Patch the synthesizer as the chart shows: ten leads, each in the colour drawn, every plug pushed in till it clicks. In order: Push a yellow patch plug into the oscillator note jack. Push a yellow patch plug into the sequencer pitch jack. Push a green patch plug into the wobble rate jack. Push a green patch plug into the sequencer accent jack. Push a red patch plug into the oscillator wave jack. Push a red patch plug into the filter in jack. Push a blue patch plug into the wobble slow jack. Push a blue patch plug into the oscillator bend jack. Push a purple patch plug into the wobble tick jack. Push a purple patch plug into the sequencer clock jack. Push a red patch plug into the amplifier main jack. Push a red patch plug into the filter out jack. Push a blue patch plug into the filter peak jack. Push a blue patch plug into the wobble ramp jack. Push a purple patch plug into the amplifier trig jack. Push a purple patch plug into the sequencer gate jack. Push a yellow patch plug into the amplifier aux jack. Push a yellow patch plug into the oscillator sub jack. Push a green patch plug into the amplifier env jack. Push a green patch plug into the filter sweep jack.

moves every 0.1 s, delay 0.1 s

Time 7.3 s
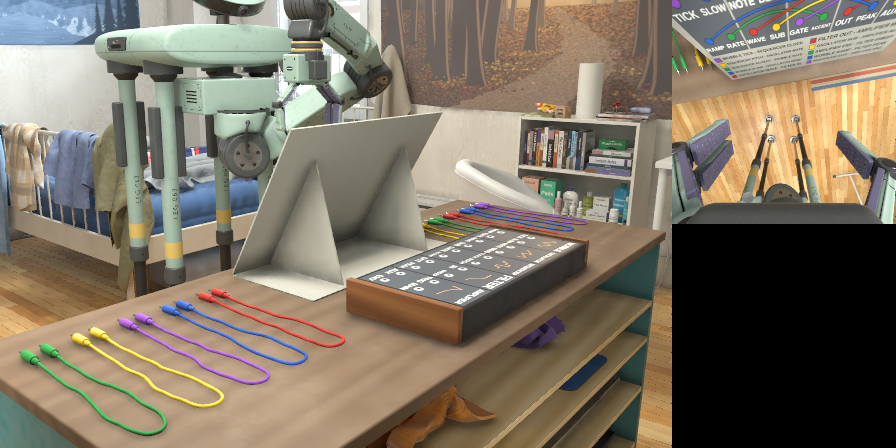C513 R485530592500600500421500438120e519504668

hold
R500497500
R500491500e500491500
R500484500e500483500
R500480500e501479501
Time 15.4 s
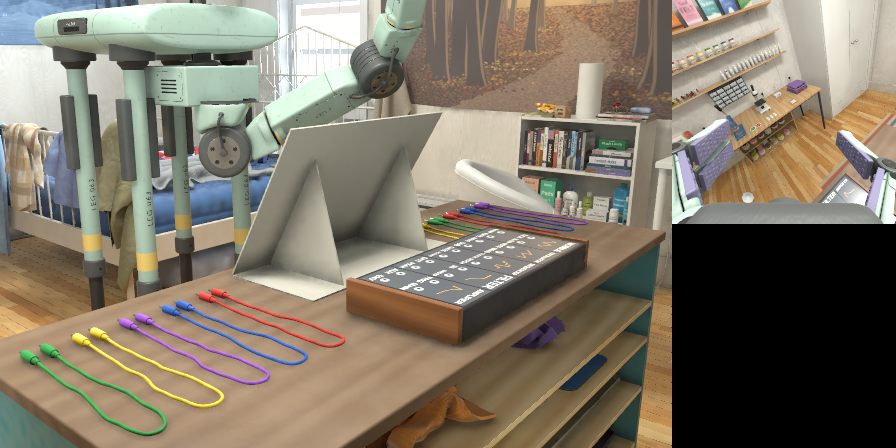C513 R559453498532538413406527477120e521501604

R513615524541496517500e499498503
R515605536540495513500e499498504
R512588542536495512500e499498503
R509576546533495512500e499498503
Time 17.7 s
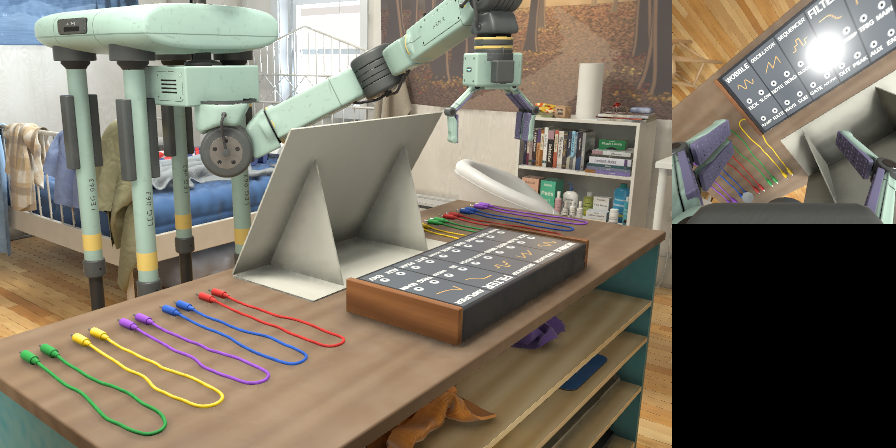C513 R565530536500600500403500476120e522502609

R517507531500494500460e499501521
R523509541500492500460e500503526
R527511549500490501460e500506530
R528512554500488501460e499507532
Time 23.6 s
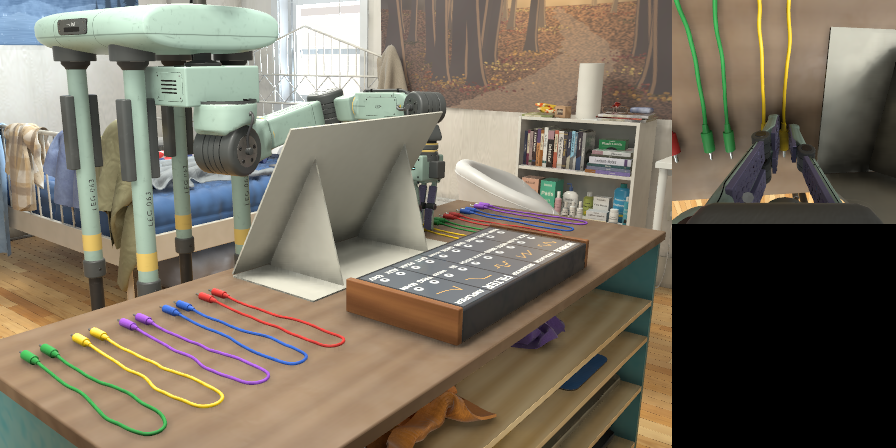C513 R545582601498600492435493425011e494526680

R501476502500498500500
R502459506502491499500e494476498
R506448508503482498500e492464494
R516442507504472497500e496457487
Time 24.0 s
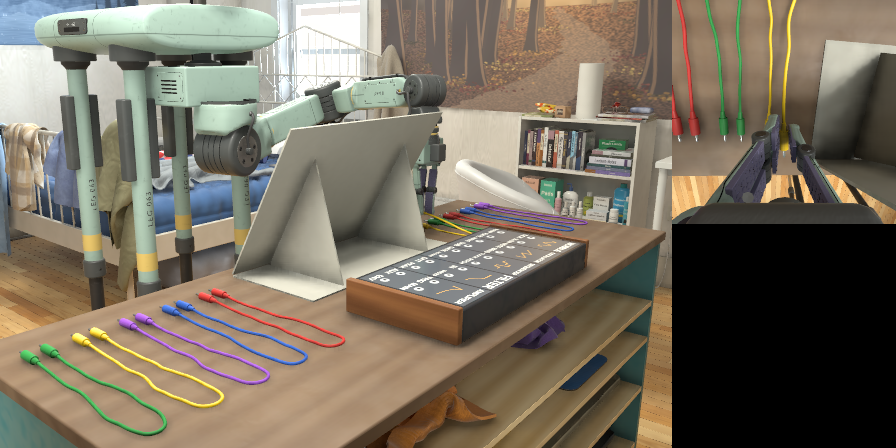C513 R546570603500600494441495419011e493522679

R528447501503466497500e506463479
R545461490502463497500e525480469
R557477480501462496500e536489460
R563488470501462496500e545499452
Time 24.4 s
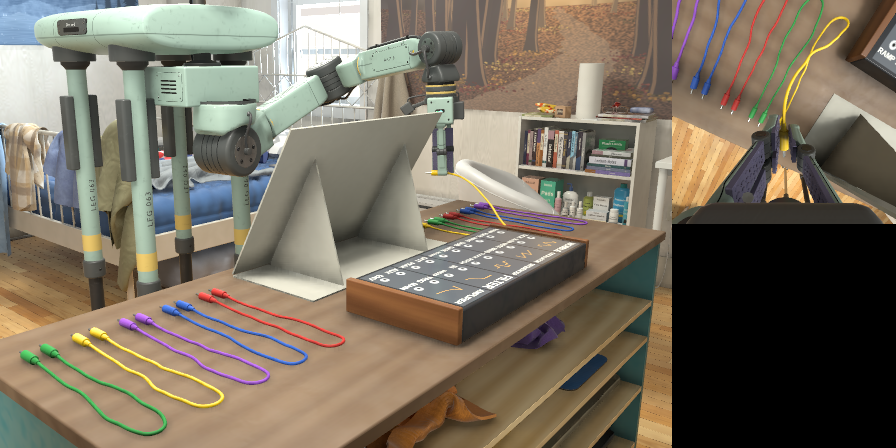C513 R559550601506600498484499401011e496508671

R561491463501461495500e544500445
R555496454501461495500e541498437
R550499449502462495500e535495430
R543500448502465495500e529497428
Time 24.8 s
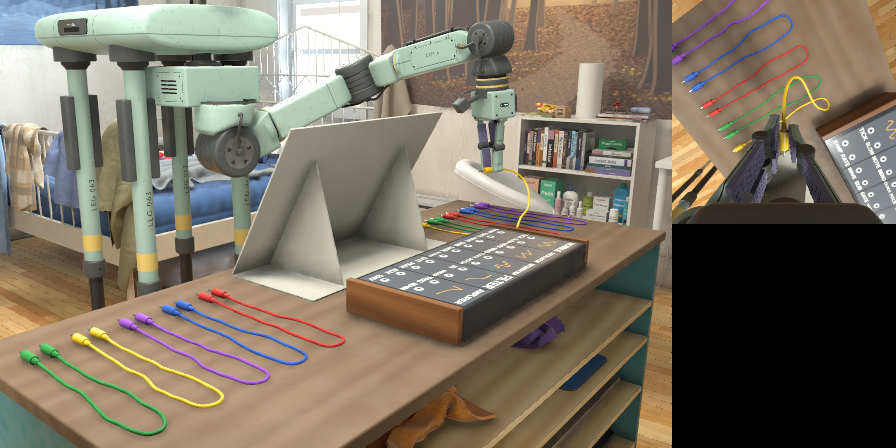C513 R583547586510599504538500407011e513507649

R539501449502467495500e523501426
R530502460502474496500
R521502471502482496500
R511502486501491497500
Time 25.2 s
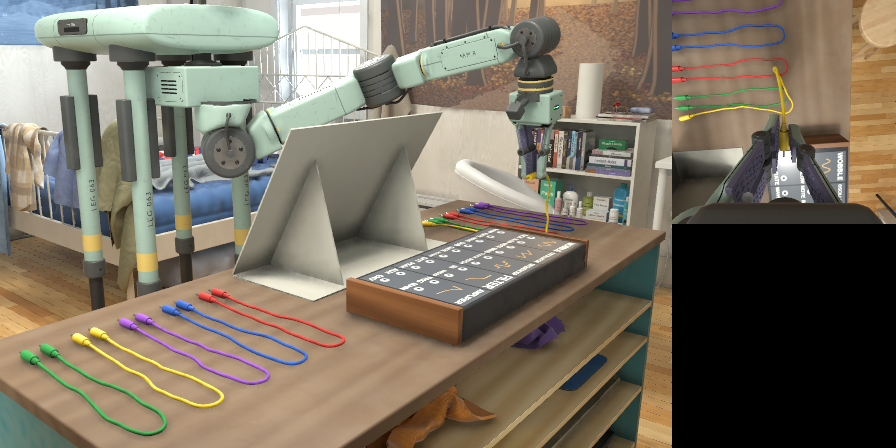C513 R597547567510599511572501431011e523507620

hold
hold
R501501500
hold
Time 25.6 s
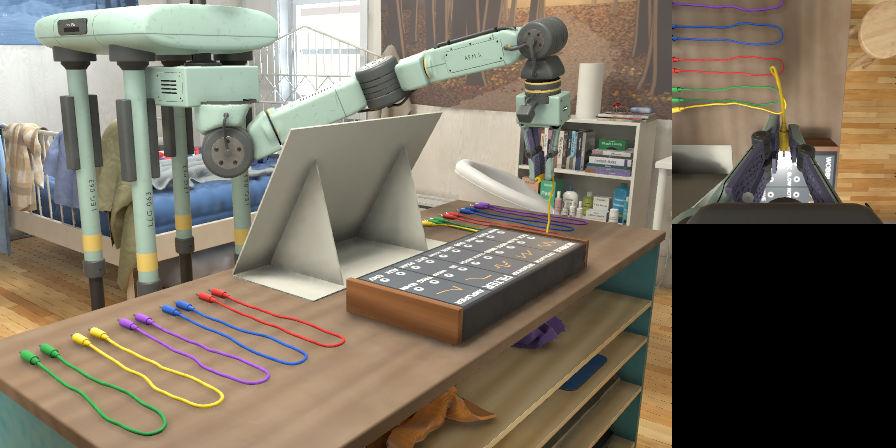C513 R598547565512599513575499434011e524508614

hold
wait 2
R500504498
R500513493501501499500e499496498
R500525489502501498500e497493497
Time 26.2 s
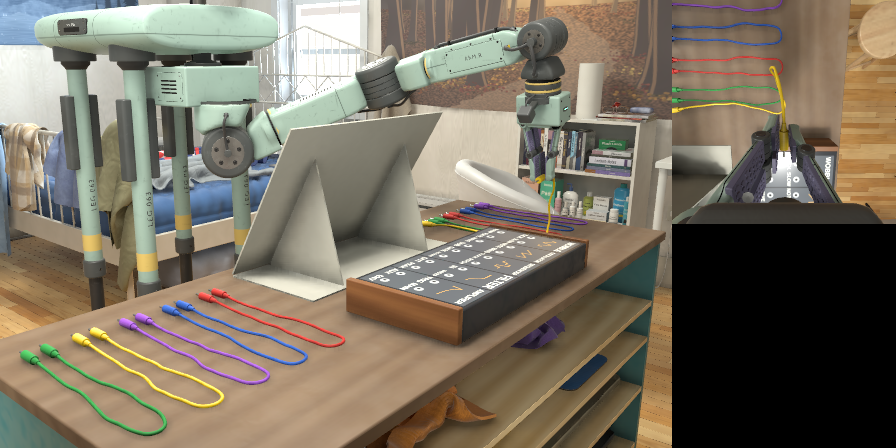C513 R599548565512599512575499434011e524508614

R499534488503501497500e496491496
R497540491503501498500e496493498
R496541496502500499500e495491499
R496535501501499499500e496492500
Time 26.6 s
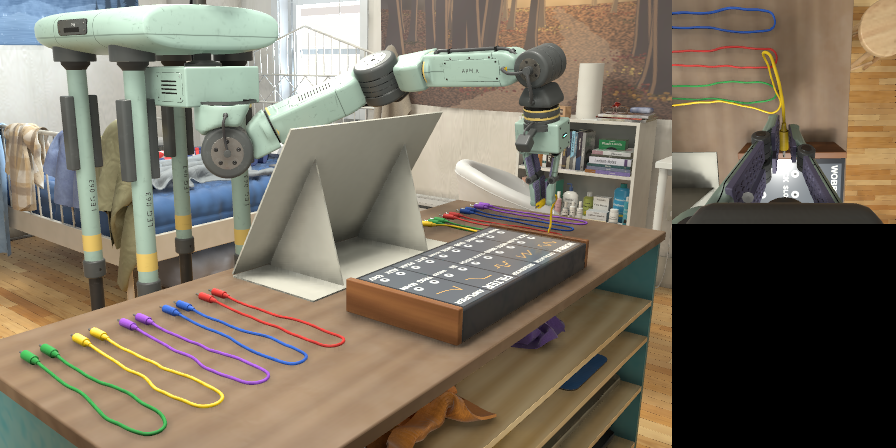C513 R598561560515598516574500433011e523505612

R497524503e497494501
R498511502e499497501
hold
hold
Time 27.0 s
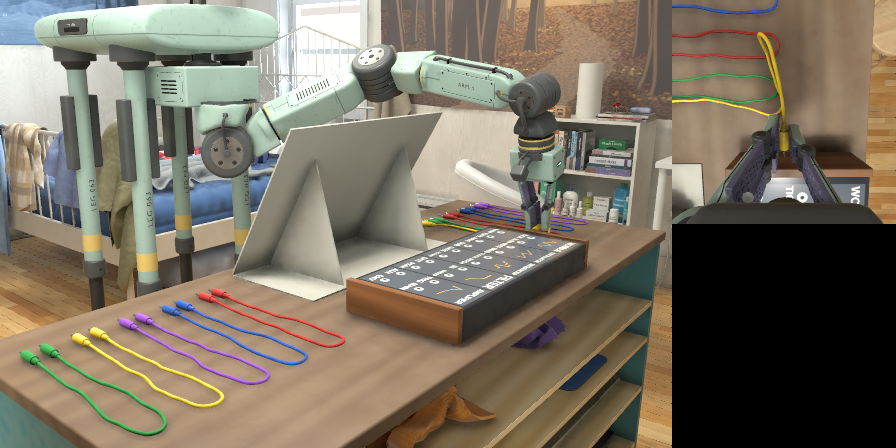C513 R597571561516597517575500434011e522503612

hold
R498500498500499501500
R497499495e501504500
R497497495499500501500e502505502
R498494497e501504504
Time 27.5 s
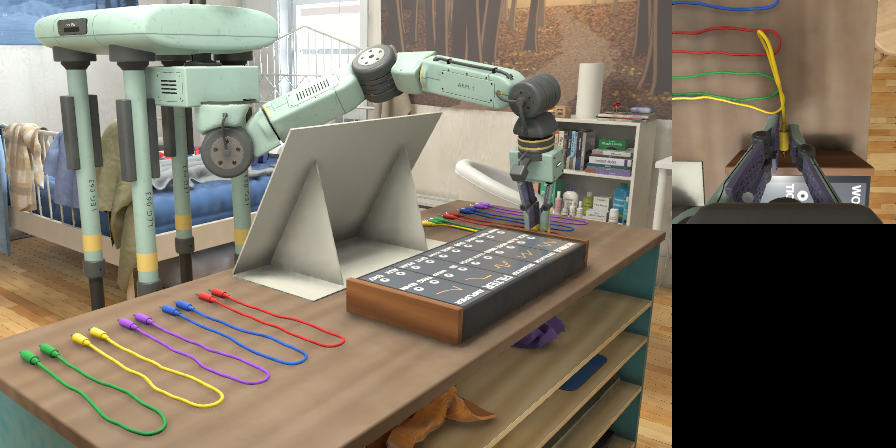C513 R596571560515597517575500434011e522503612

R498492498498500501500e502503503
R497491497498500501500e502503503
R496491496498500502500e502504502
R495491494498500502500e502504501
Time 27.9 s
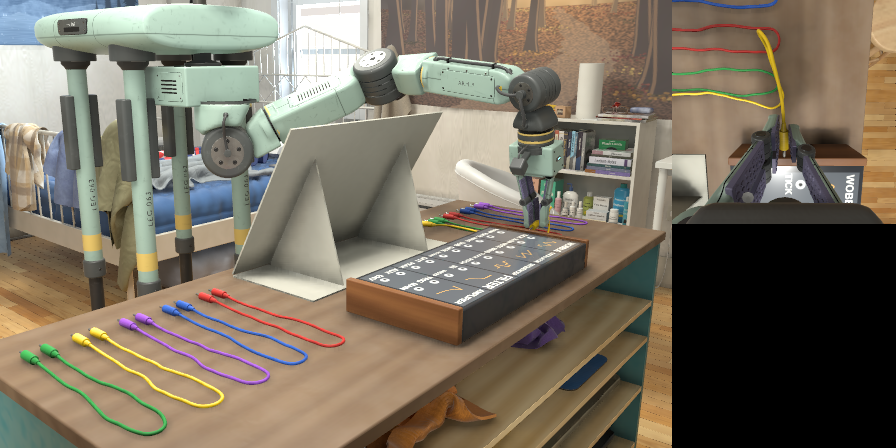C513 R595568559514598515575500434011e523505614

R494492492498500502500e502504500
R493494491e502504500
R492497491e502504499
R493498492499500501494e502504500
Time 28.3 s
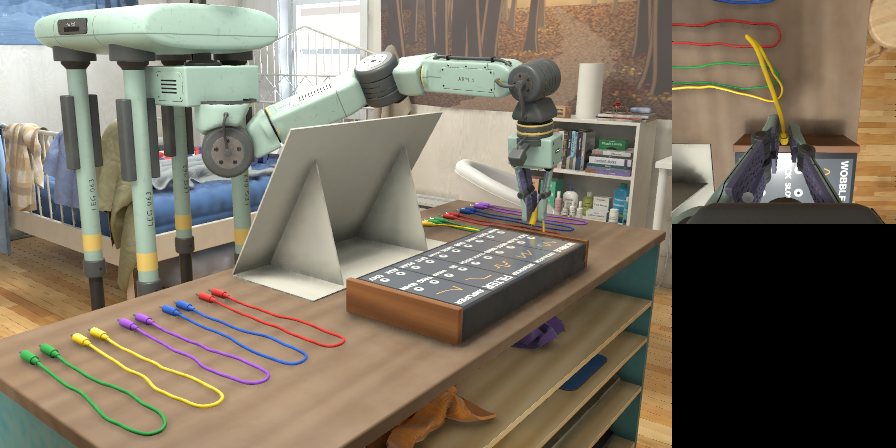C513 R593565557512598513575500434012e524506614

R496499495499500501494e502505500
R498499498500500500494e502505501
R499500499500500500500
R499498500
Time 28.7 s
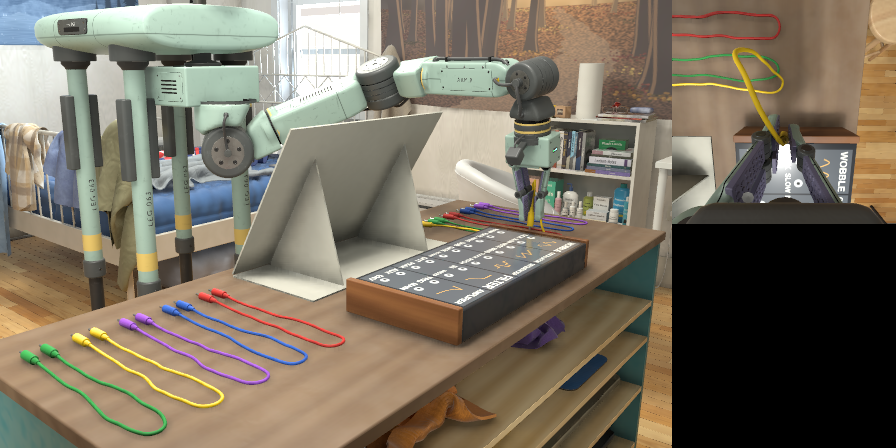C513 R592564555511599513575500434011e524508614

R500490500e501501499
R499480498
R494475488
R486476476
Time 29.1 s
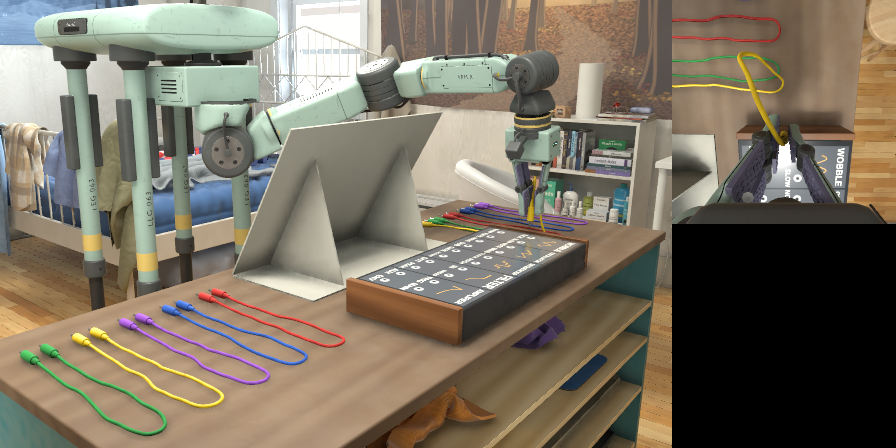C513 R591561554511599513575500434010e524508614

R478485461
R472494450e497495469
R471502449e497498468
R474506454e498501471
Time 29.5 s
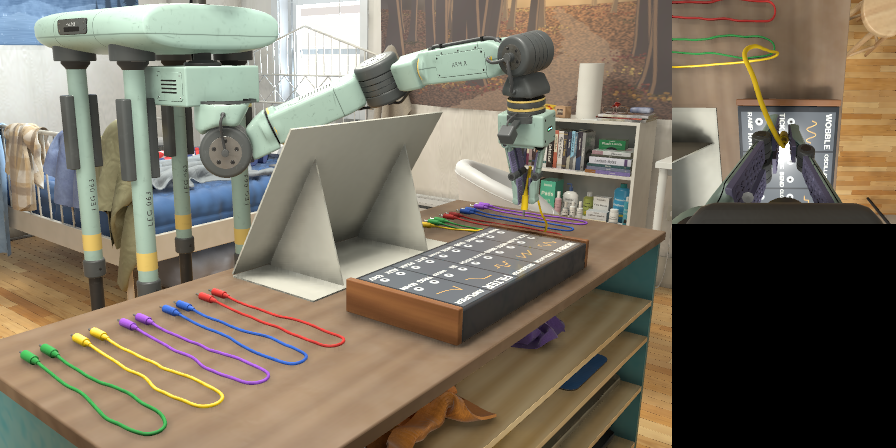C513 R584554541511599513575500434010e523506605

R484513472
R493518487
R498514497
hold
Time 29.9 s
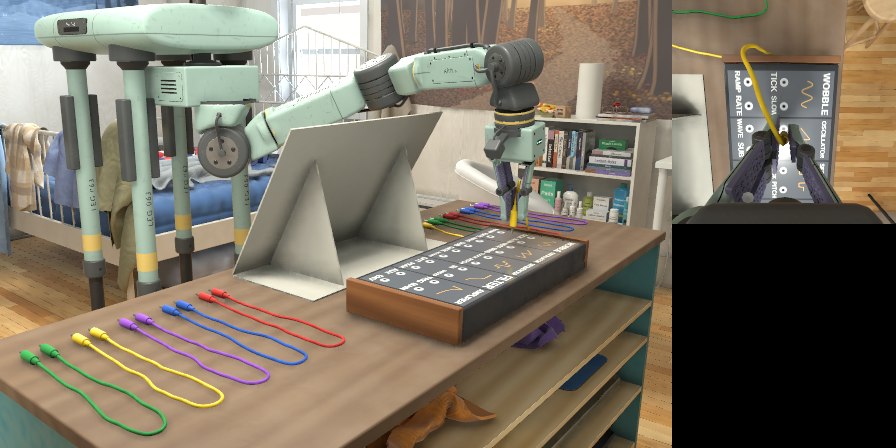C513 R576559527511599513575500434010e523507597

hold
R500500500
hold
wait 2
R499500499503500498500
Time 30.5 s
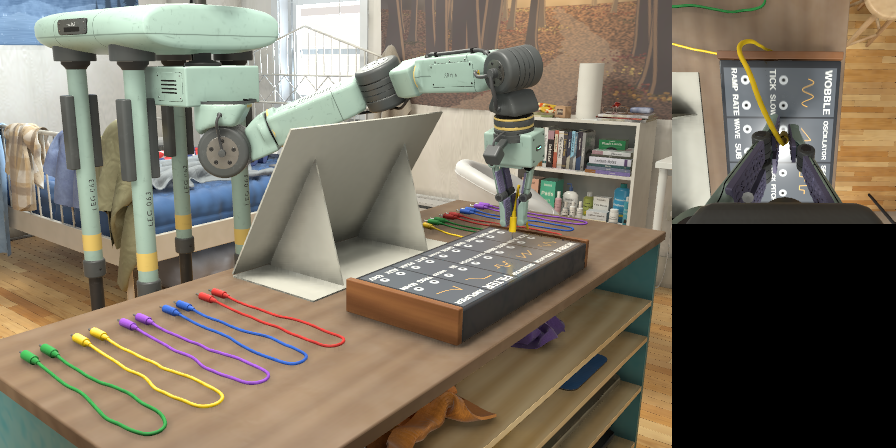C513 R576560527511599513575500434010e524508597

R498500498507500495500
R496500497509500493500
R497500497508500493500
hold
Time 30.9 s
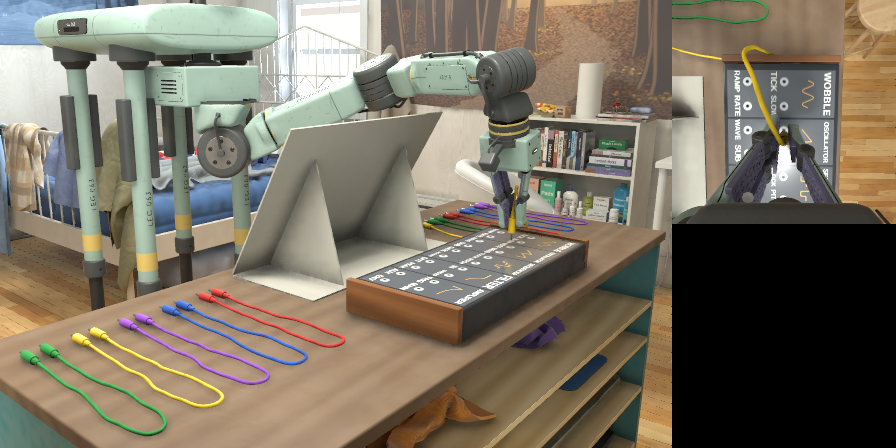C513 R575560526518596521576501434010e523507594

hold
hold
hold
hold
R500501500
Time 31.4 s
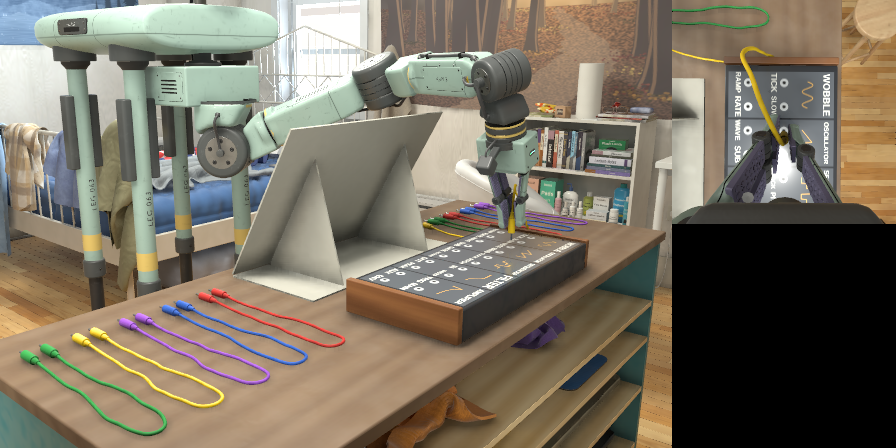C513 R575560526520595524576501434010e522506592

R500503500
R500504500
R500504500
R500504500
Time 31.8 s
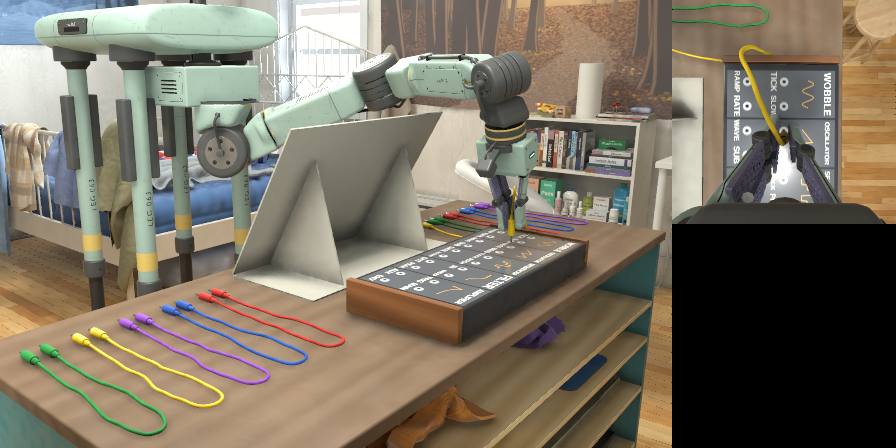C513 R575561526520595524575501434010e522507592

R500504500
R500504500
R500504501
R500504501
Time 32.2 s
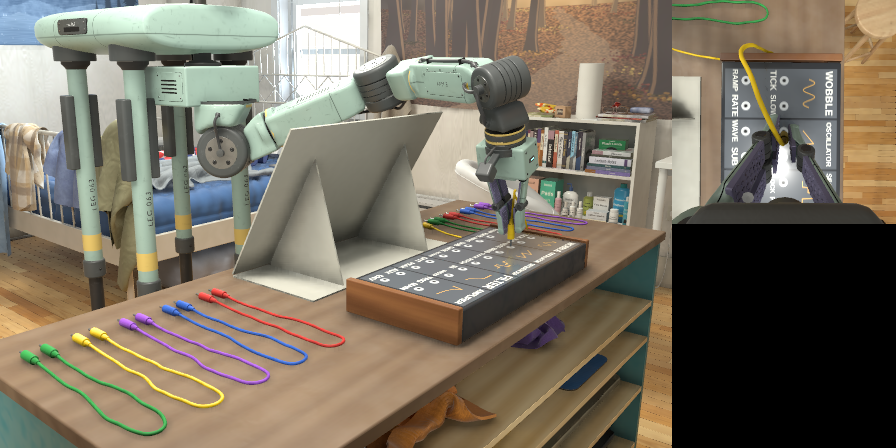C513 R575563526520595524575501434010e523508593

R500503500
R500504499
R500504499
R500504499
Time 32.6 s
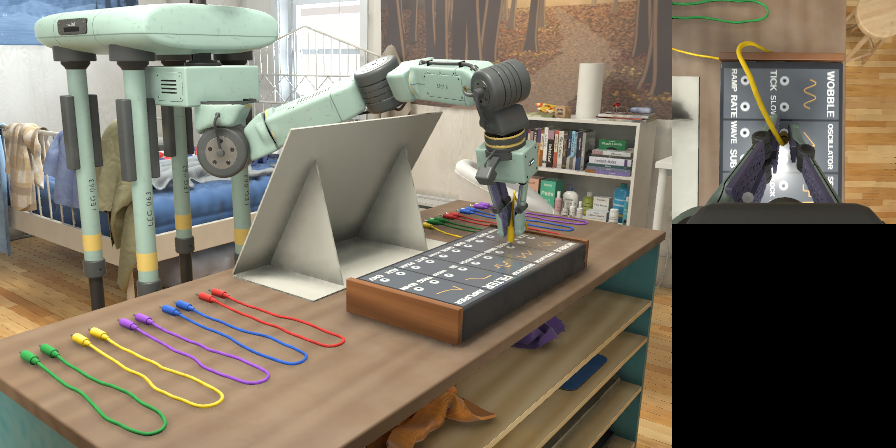C513 R575564526520595524576501435010e523508593

R500504499
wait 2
R499504499
R500504500
hold
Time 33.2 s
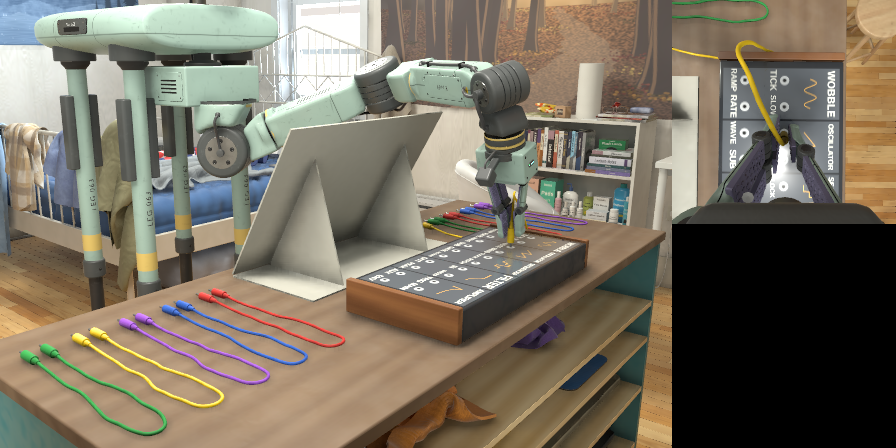C513 R575565526520595524576500435010e523508593

R500502499
R500503498
hold
R500505499
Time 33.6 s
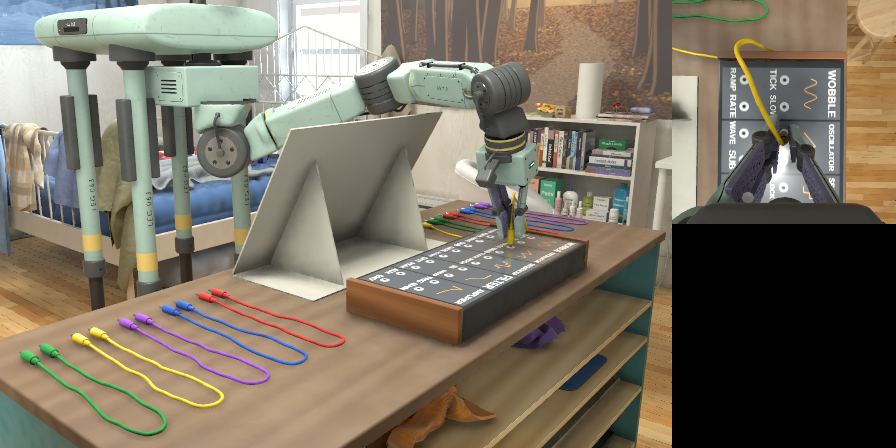C513 R575565526520595524576501435010e523509593

R500506499500500500500
R500507500
R500507500501501501500
R500508500
R500510500501500501500
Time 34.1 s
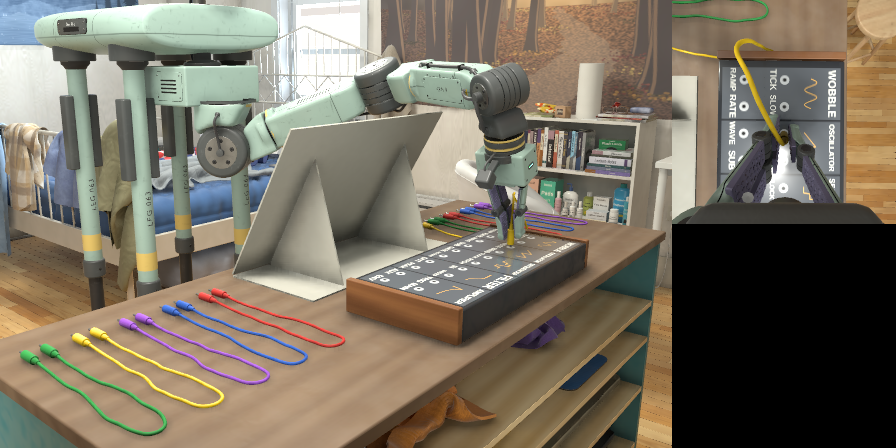C513 R575565526520595524575501434010e523509593

R500511500
R500511500
R500512500
hold
R501513500
hold
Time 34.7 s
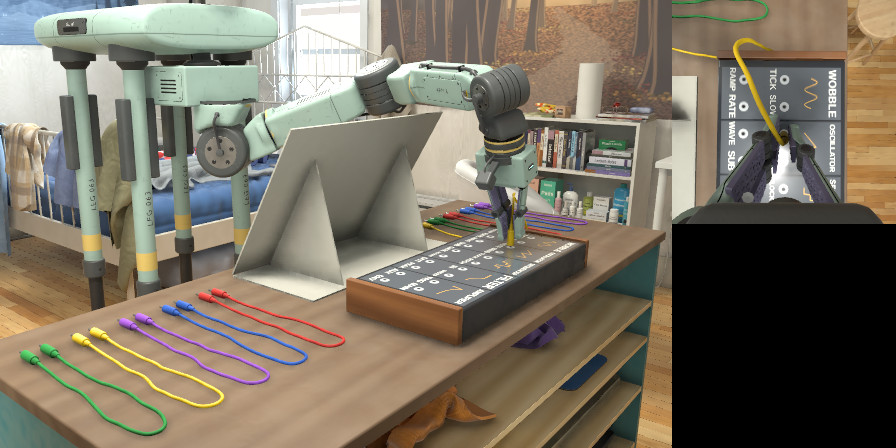C513 R575566526520595525576501435010e523509592

R501501499500500500500
hold
hold
hold
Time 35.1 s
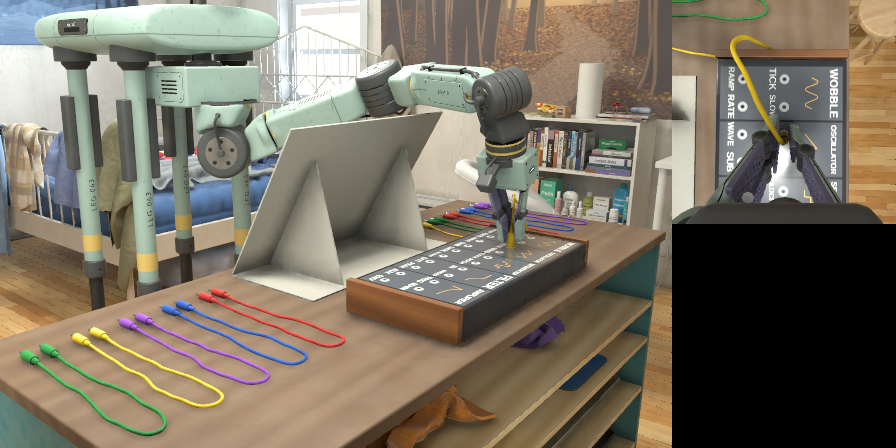C513 R575567526520595525576502435010e523510592

hold
R500498499
R500501500496500500500
R501504501493500500500
R501507501
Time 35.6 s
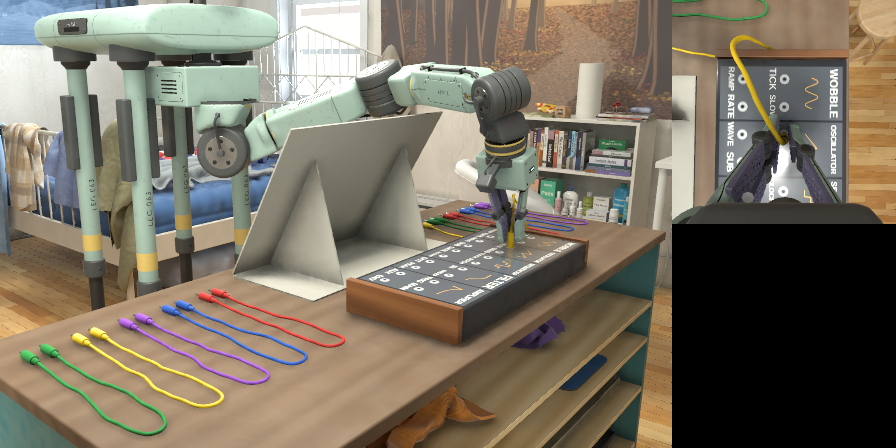C513 R575567527520595524576501435010e524510593

R501509500
R501511499
R501512499
R501513499
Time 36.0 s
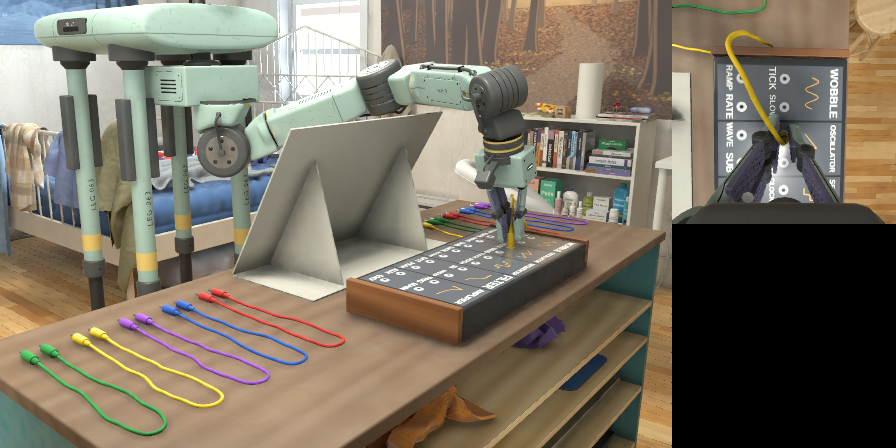C513 R575567527520596519576497435010e524510597

hold
R501514499
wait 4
R501505499
R501507499500500501519
hold
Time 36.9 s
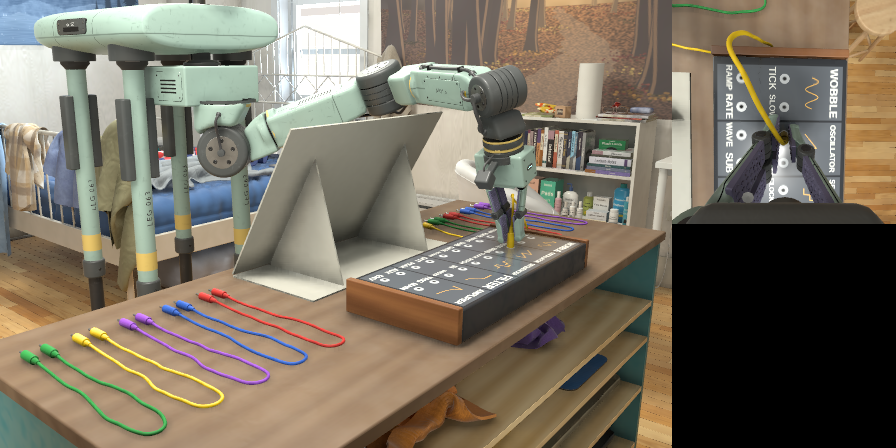C513 R575567527520596519576497435010e524510596

hold
hold
hold
hold
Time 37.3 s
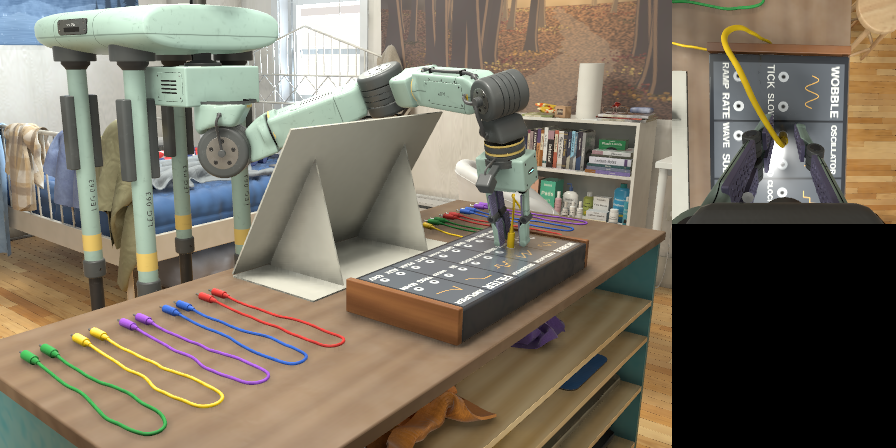C513 R575568527520596519576498435030e525511596

R499500499
R495494494
R491484489
R492465490
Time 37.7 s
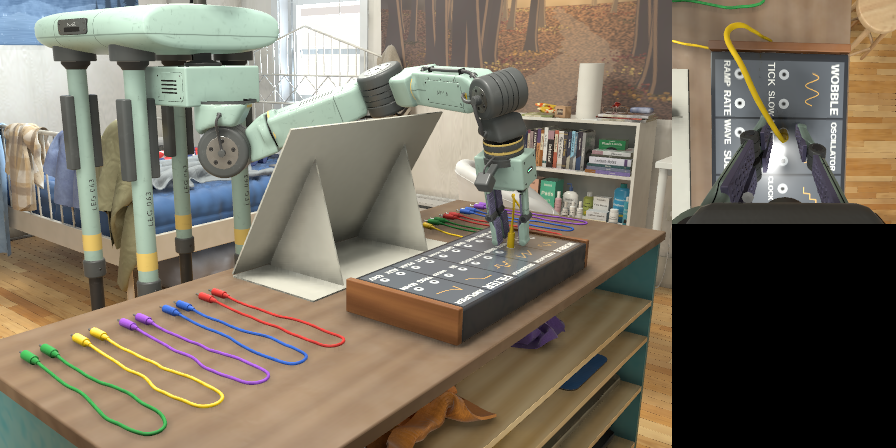C513 R574567525519596519576498435030e524511596

R496450496e489479491
R501443501e487477491
R504444503e487479490
R504455504e490485490
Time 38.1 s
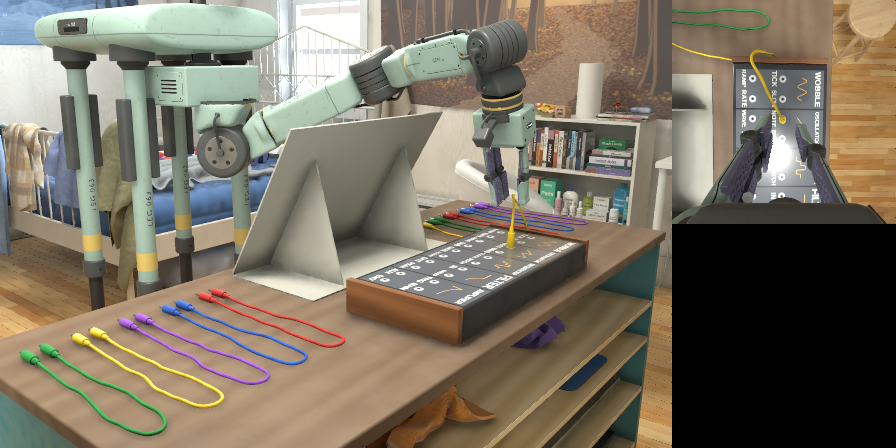C513 R573547524520596519576497435030e521503592

R502469503e492490492
R501484502500500500500
R501494500
hold
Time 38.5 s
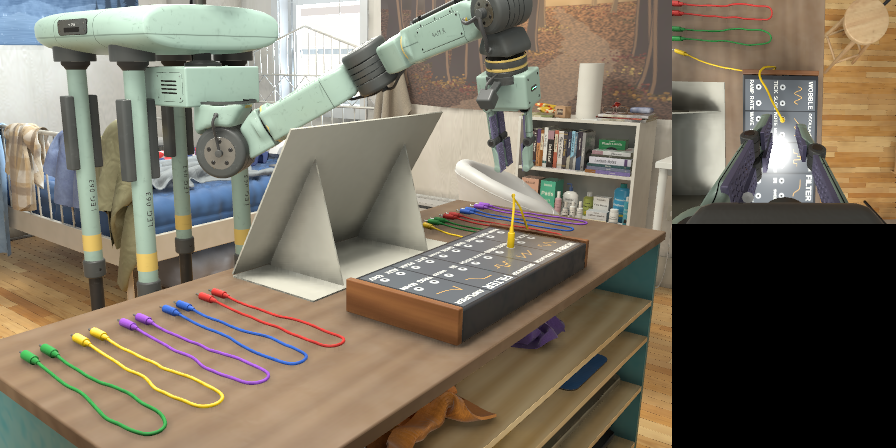C513 R574535525519596519576498435030e517499589

hold
hold
hold
R501500509500506501488
R503500519500514502500
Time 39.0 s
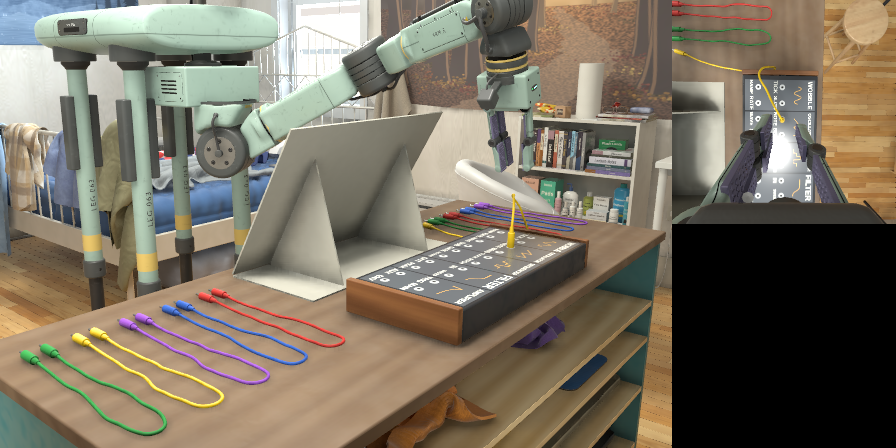C513 R574536525519596519576498435030e517499589

R506500532501523504500
R507500541501530505500e508504550
R508500549501535506500e507508557
R509499553501537506500e503508557
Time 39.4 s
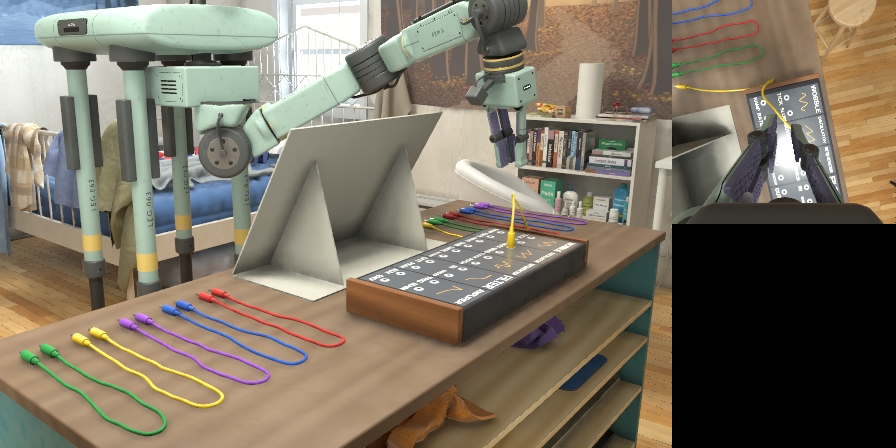C513 R576536536520597514553501415018e520499603

R508499553501538507500e499508552
R508500554501539507500e497509549
R508500554501539507500e496511543
R509500554502539507500e495512538
